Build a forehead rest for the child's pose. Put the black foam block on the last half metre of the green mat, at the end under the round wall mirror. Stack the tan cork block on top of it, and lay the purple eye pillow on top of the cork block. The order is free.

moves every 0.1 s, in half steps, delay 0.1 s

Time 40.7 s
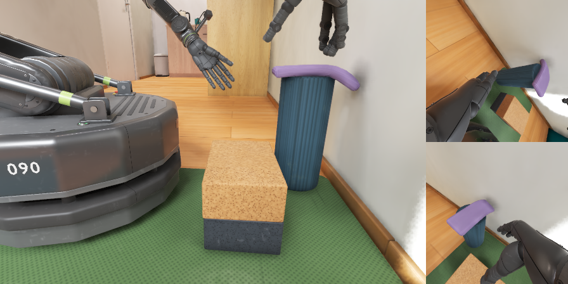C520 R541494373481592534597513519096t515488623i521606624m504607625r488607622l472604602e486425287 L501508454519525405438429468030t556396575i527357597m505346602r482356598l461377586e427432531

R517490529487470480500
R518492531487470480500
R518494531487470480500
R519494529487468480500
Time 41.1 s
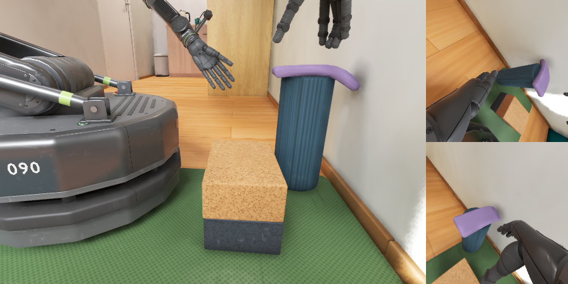C520 R545493379488597521592502540096t515488623i521606624m504607625r488607622l472604602e491428291 L501508454519525405438429468030t556396575i527357597m505346602r482356598l461377586e427431531

R516496530487468482500
R516496530487470482500e533504523
R517498533487470480500
R518498531487468480500
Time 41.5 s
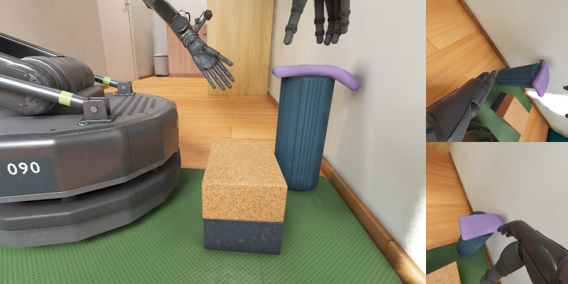C520 R550493386499600509578495562096t515488623i521606624m504607625r488607622l472604602e499429297 L501508454519525405438429468030t556396575i527357597m505346602r482356598l461377586e427432531

R515500532487468480500
R517502533487470480500
R516502535489470481500
R514504534488468483500
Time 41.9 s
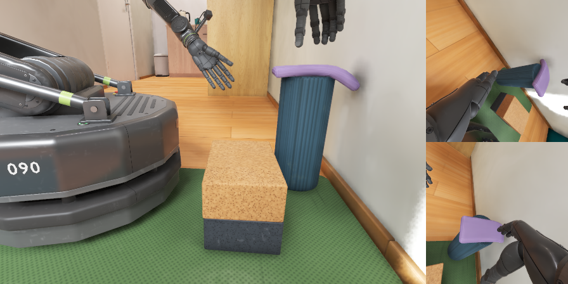C520 R554494393513599501561492579096t515488623i521606624m504607625r488607622l472604602e505431302 L501508454519525405438429468030t556396575i527357597m505346602r482356598l461377586e427432531

R514506534487468482500
R516506535487470480500
R516506535487470480500
R516508535487468480500
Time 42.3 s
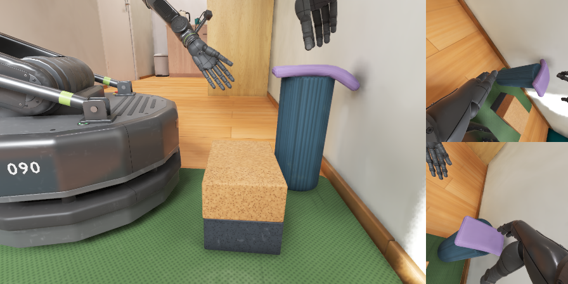C520 R557495399524597496543493590096t515488623i521606624m504607625r488607622l472604602e509431307 L501508454519525405438429468030t556396575i527357597m505346602r482356598l461377586e427432531

R516510535487470480500
R514510534489470481500
R512508530490474484500
R511506523491480487500e525490526
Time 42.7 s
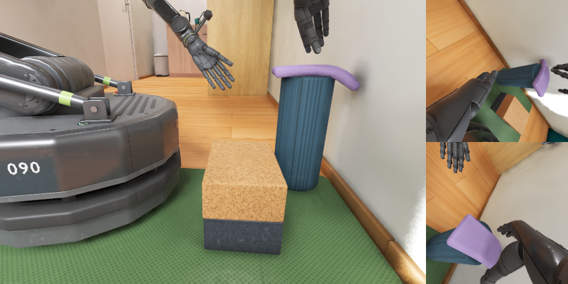C520 R561497406539592495521497598096t515488623i521606624m504607625r488607622l472604602e515431314 L501508454519525405438429468030t556396575i527357597m505346602r482356598l461377586e427432531

R505506516495486493500e520492519
hold
hold
hold
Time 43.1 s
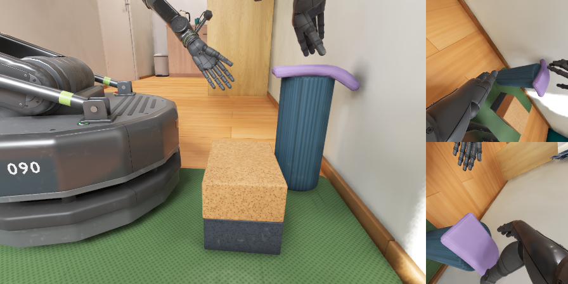C520 R563499410545589495510500600096t515488623i521606624m504607625r488607622l472604602e518430318 L501508454519525405438429468030t556396575i527357597m505346602r482356598l461377586e427432531

hold
R503512499
R507526499
R507536499500502500500
